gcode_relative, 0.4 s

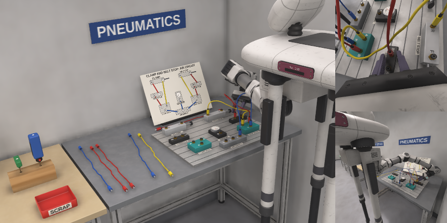R 705 -210 71, -25 68 -69, 94 35 1, 31. Base. Camera -708 1072 892, 79 -47 -39, -53 -85 -6

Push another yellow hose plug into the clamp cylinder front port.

G91 G1 X43.4 Y3.5 Z45.8 A-5.8 B-2.3 C4.2 S31.4
